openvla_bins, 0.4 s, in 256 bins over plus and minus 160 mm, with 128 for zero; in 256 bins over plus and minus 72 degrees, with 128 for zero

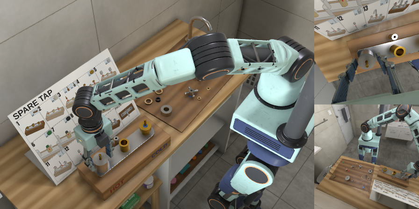R -185 175 1166, 1 64 76, 71 -54 45, 62. Base. Camera 1126, -1 -65 -76

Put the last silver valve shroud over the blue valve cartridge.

128 113 113 128 128 128 115 128 128 128
